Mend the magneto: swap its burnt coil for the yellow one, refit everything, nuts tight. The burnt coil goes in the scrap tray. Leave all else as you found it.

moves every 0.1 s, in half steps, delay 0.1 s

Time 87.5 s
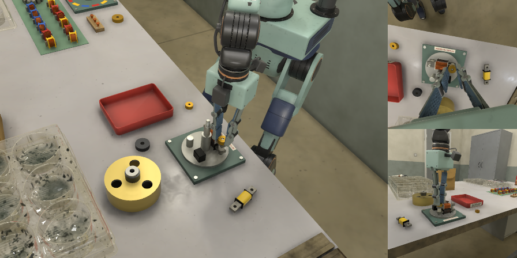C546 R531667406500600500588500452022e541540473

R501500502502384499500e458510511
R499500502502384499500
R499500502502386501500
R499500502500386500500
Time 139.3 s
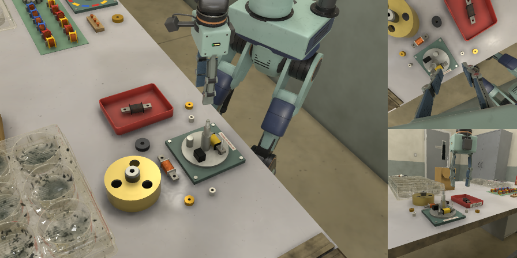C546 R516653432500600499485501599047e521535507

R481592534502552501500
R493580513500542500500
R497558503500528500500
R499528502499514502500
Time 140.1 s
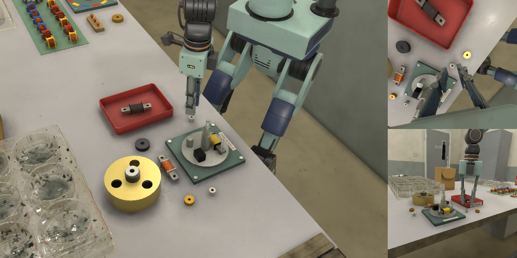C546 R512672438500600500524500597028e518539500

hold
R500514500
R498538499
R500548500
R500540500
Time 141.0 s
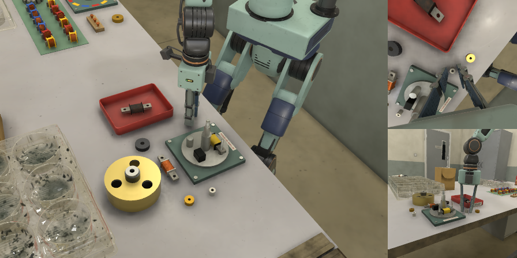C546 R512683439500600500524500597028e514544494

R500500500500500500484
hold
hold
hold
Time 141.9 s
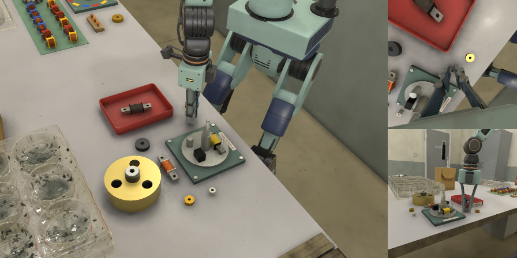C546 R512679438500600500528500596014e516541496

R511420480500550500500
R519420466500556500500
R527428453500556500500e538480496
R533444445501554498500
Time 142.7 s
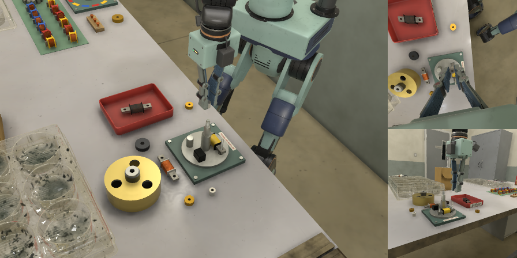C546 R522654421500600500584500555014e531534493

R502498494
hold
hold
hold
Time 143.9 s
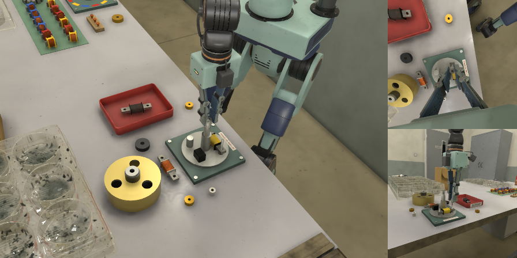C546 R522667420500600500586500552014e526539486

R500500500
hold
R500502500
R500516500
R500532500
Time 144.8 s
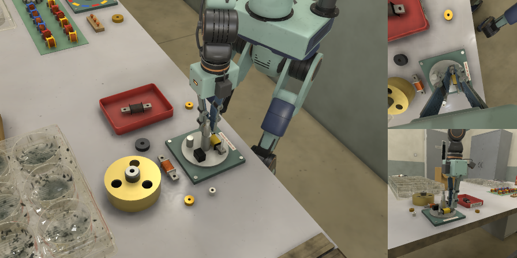C546 R522674420500600500586500552014e525542483

hold
hold
hold
hold
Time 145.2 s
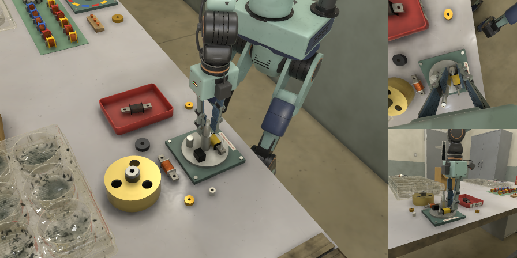C546 R522674420500600500586500552028e524542483

hold
R500476500
R500448500
R500422500
R501412498
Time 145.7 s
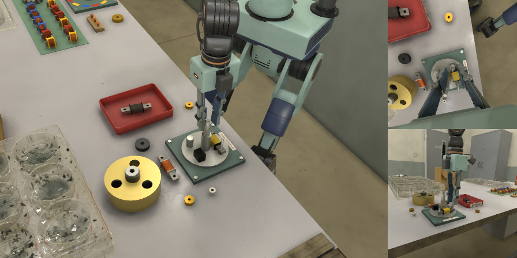C546 R522664420500600500586500552028e527538488

R503408482500500500500
R503420464
R503458435
R505494410
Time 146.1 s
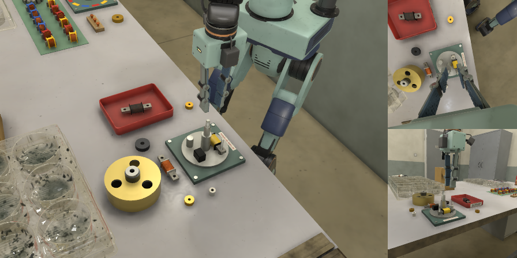C546 R523648414500600500586500552028e531534491

R508520401
R507532403
R505548410e483566425
R504564422e486568430
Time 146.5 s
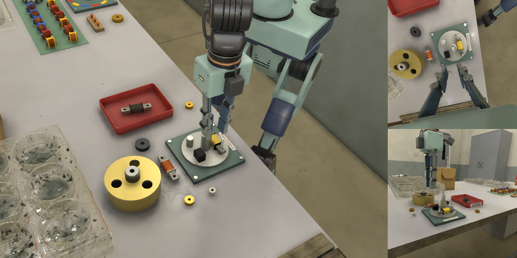C546 R524653394500600501586499552029e528545476

R505574435
R504576447
R502562463
R500546475
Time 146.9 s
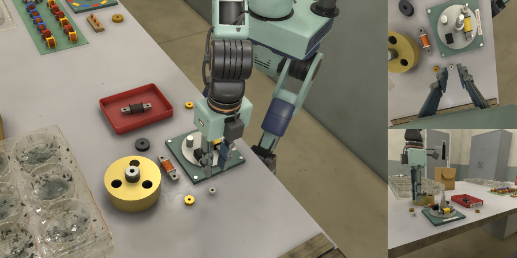C546 R525669380500600501586499552028e526562459

R499524487
hold
hold
hold
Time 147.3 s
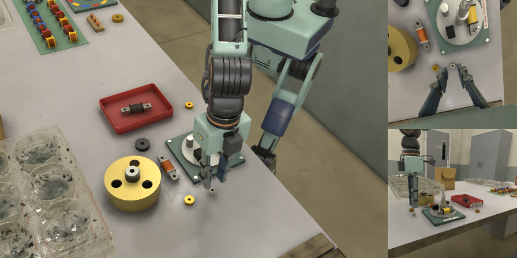C546 R525672378500600500586500552028e526564458

R502526501
R502548499
R502550499
R500534500
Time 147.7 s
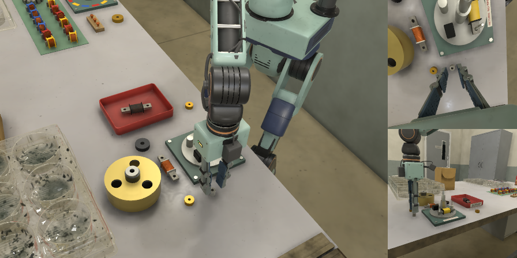C546 R526680378500600500586500552028e526568456

R499518502
hold
hold
R498500499500500500484
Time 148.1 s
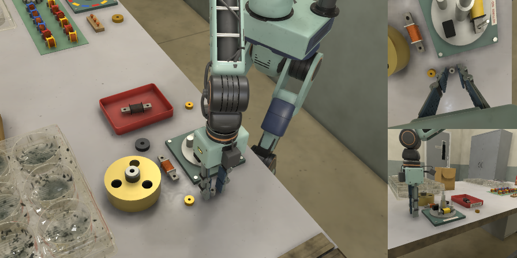C546 R526682378500600500586500552028e525569455

hold
hold
hold
hold
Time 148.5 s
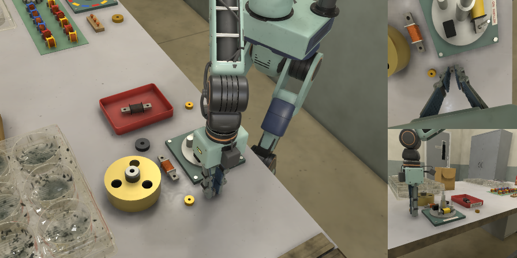C546 R525682378500600500586500552015e525569455

hold
R500474500
R501446504
R504420518
R509412536
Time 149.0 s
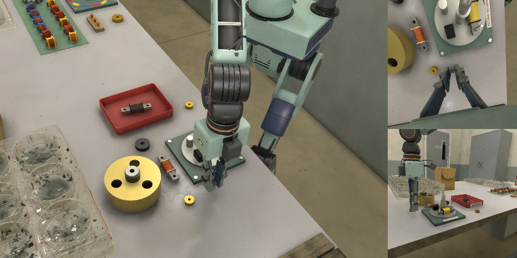C546 R525672380500600500586500552014e526563459

R512418555500500500500
R514430572e504428569
R517450583
R517464585
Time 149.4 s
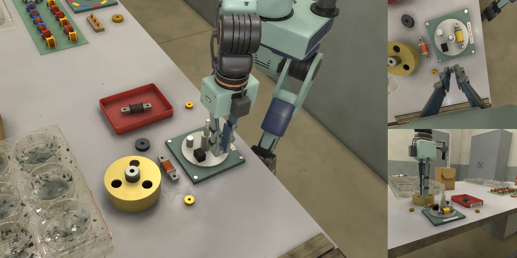C546 R529657395500600499586501552014e528546474

R514476570
R509486550
R505494526
hold
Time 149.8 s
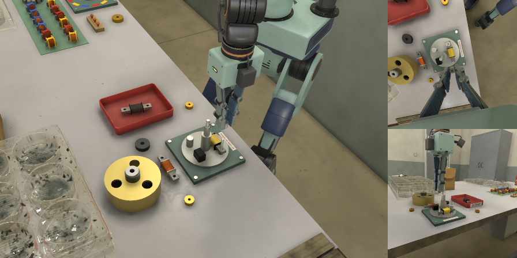C546 R531653406500600499586501552014e531539482

hold
hold
R500526500
R500550500
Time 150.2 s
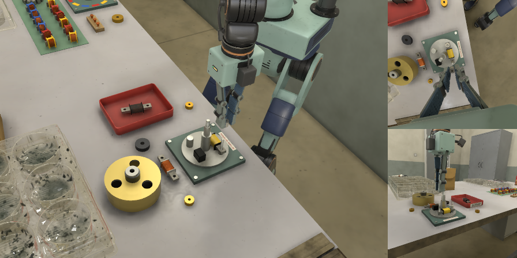C546 R531655406500600500586500552014e530540482

R498556499
R501546498
R500532500
R500522500
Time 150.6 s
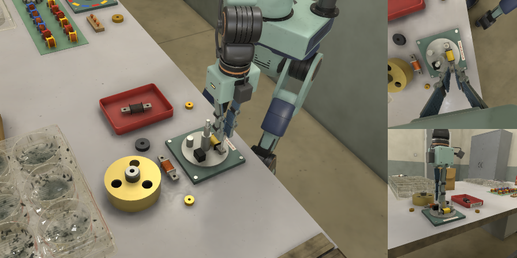C546 R531665406500600500586500552014e528544477

R500510500
hold
R500500500
hold
R500504500
R500518500
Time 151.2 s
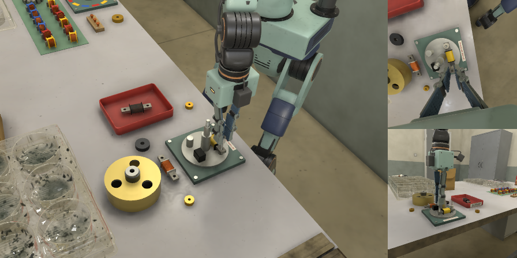C546 R531667406500600500586500552014e528544477

R500530500
R500532500
R500524500
R500516500500500500497
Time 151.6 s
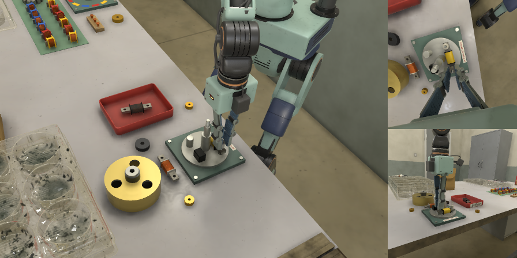C546 R531672406500600500586500552015e527547474

R500508500500500500513
hold
hold
hold
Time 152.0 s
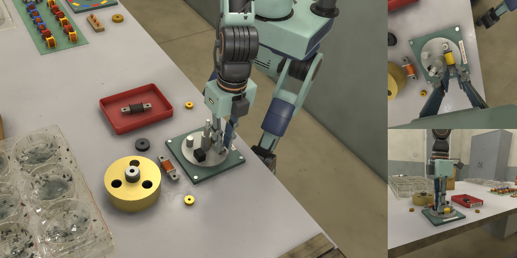C546 R531674406500600500586500552025e527547473

hold
hold
R500476500
R500448500
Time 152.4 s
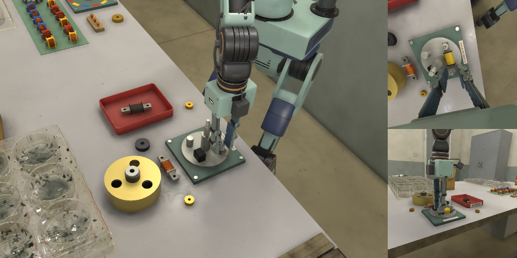C546 R531672406500600500586500552028e527546474

R500422500
R498408499500498500540
R485408494500486500540e501476535
R464420488500468500540
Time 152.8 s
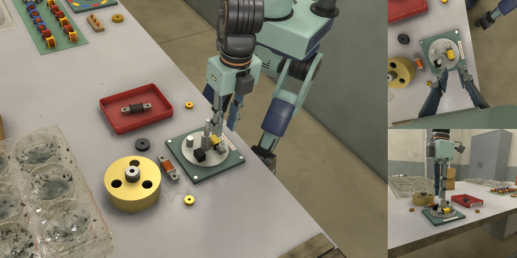C546 R530656406500600499585501553032e530541480

R434456476502444499540
R413490469502424499540
R402514464502416501535
R405522467500414500500
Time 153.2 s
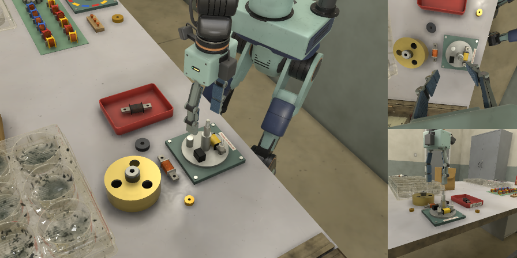C546 R513649399500600500545500589091e519547481

R420544473500412500500
R435570479500410500500
R462586486500412500500
R485588494498420501500
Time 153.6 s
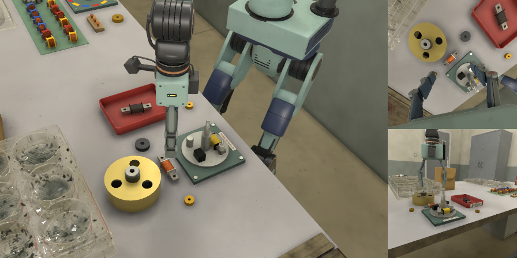C546 R499659395501600501488499599098e510558477

R497572497498440501500
R501552498498458501500e480532497
R501526498500478500500
R499508502500494500500
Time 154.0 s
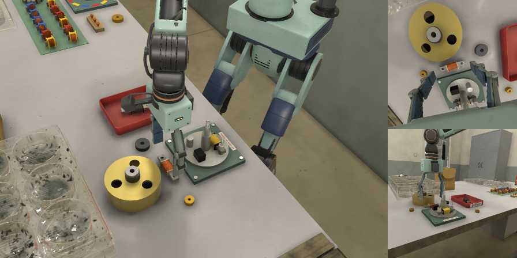C546 R499674394500600500449500586098e504569475

hold
hold
R502526499500500500500
R504548499500498500500
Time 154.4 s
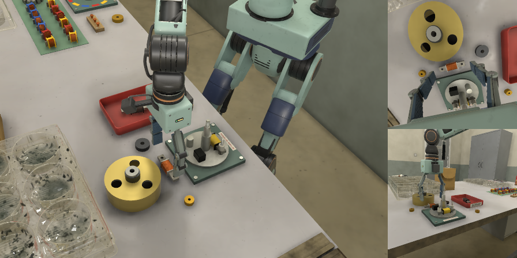C546 R499676394500600500448500586098e503570475

R504550499
R500534500
R499518502
hold
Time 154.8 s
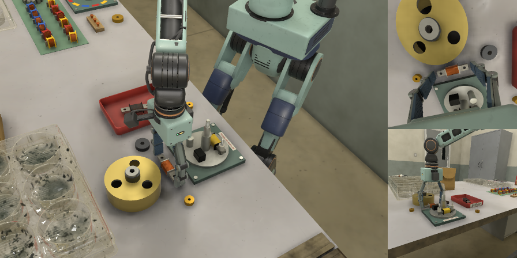C546 R499684394500600500448500585098e503574473

hold
R498498499500500500478
hold
hold
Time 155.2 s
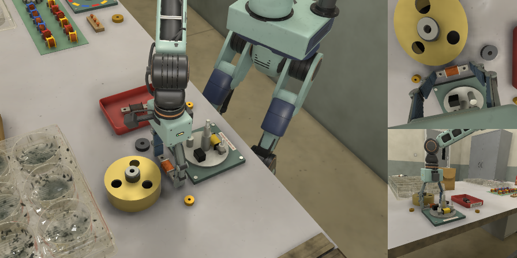C546 R499684394500600500448500585086e503574473

hold
hold
hold
R500500500500500500492
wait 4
R502476501
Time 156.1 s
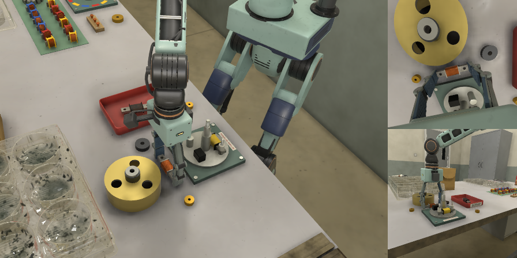C546 R499684394500600500448500585083e502574473

R502448501
R500420500
R500406500
R509400505e514454524
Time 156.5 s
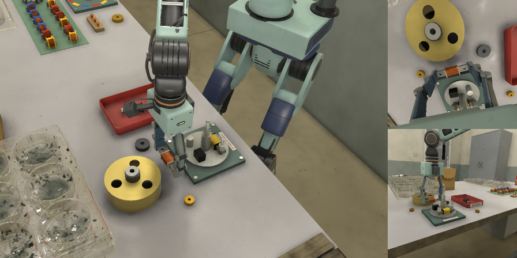C546 R499674394500600500448500585083e504569475

R521404514e515452529
R538420527
R560438541
R574462549500502500500
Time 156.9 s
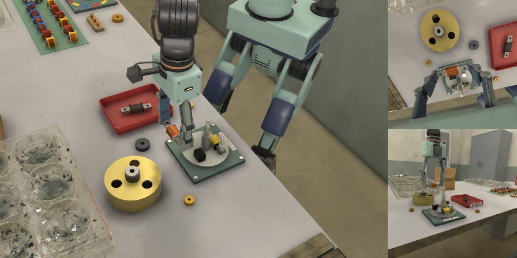C546 R504654397500600500448500585083e508557482

R581482553
R579500552
R572510548
R547524533
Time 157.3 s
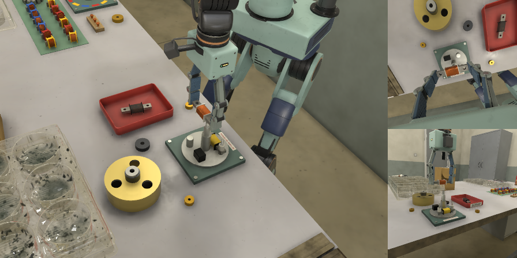C546 R520649408499600499449500586083e515545490

R523532514
R508524502
R502508501
hold
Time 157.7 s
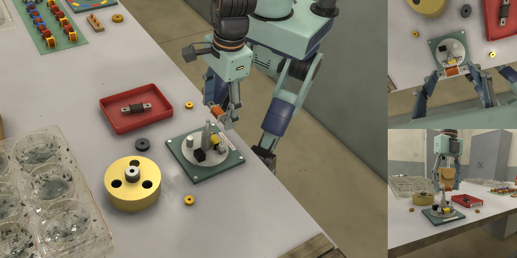C546 R527654413500600500448500586083e516544491

hold
hold
hold
R498528499500498500500
R498554499e480526480
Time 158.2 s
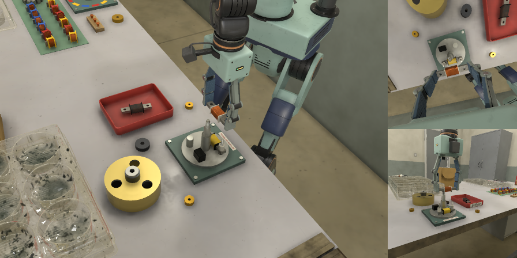C546 R527654413500600500449500586083e516544491

R498560499
R499550502
R502536501
R500524500
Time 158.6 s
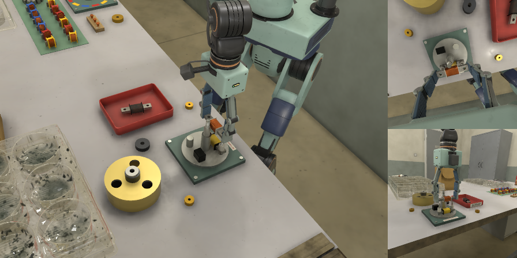C546 R527667413500600500448500585083e512550486

R500510500
R500502500
hold
hold
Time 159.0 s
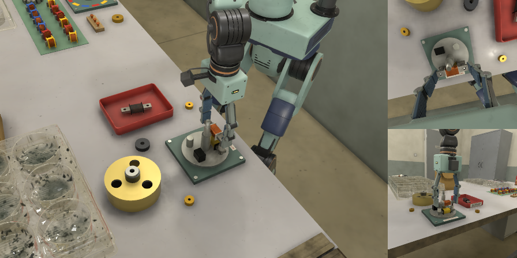C546 R527669413500600500448500585083e512550485

R500510500
R500520500
R500520500
R500510500500500500515
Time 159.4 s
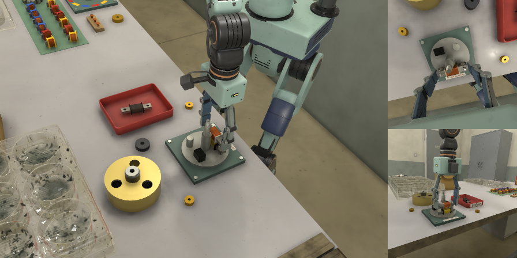C546 R527672413500600500448500585083e512551484

R500502500
hold
hold
hold
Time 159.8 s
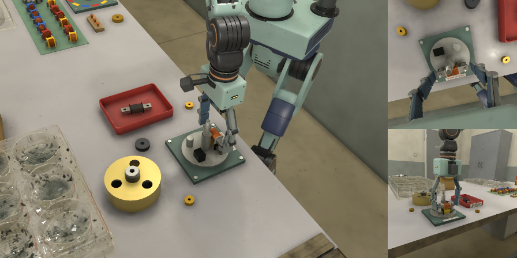C546 R527673413500600500448500585098e512552483

hold
R500472500
R500438500
R499410502
R498400506500498500460
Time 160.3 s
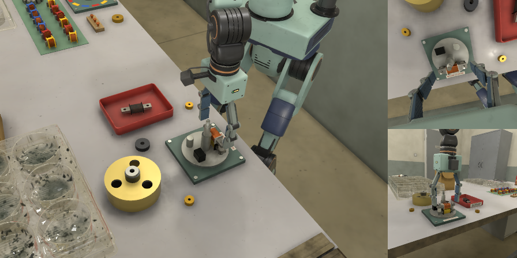C546 R527664413500600500448500585098e514546488

R487420534502488501460
R474450568502476501460e501470575
R462486589501468498460e490478586
R457518598501464498460e487488581
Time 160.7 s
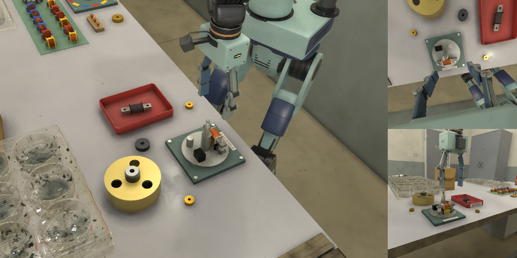C546 R523649423499600499438500578070e516539504

R461548591502462499473e479502563
R465568586502462501500e471514548
R469574577502464501500
R470574573502466501500
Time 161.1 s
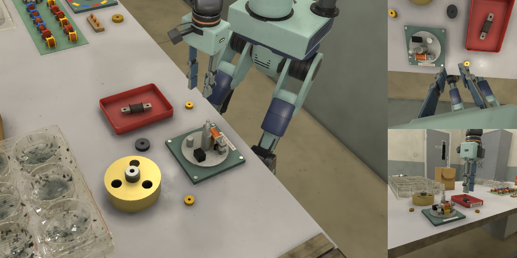C546 R515658440500600499420500561036e512540514

R477562554500474500500
R486544536500482500500
R493522517502490501500
R497508505
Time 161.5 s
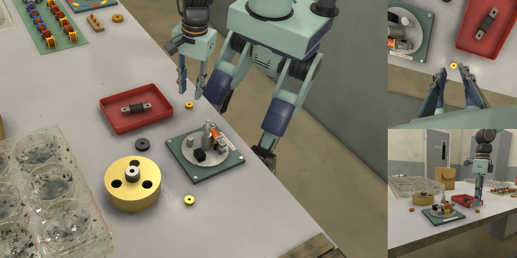C546 R510672453500600500409500542036e506545519

hold
R500498500500500500500
hold
hold
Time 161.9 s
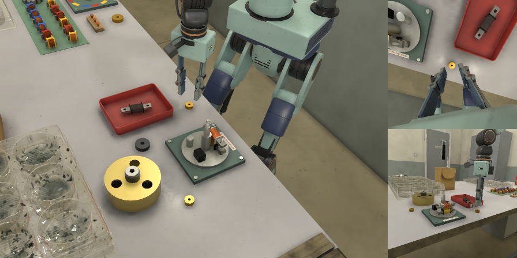C546 R510672453500600500409500541036e506545519

R502526501
R502548501
R502548499
R502534501
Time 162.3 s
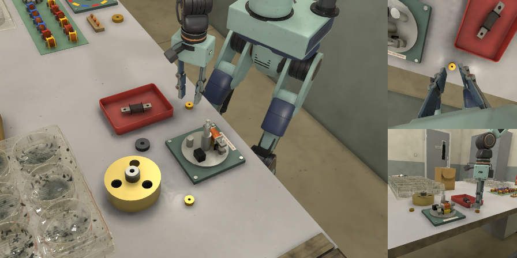C546 R510678453500600500409500541036e504547516

R500518500
hold
hold
R500498500500500500476
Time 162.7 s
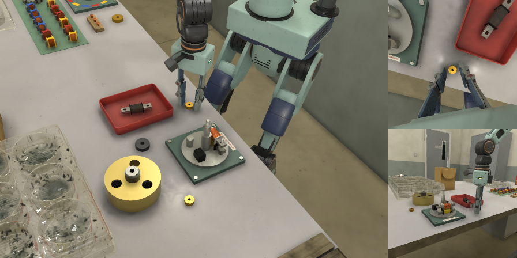C546 R511682453500600500409500542036e502549514

R500500500
hold
hold
hold
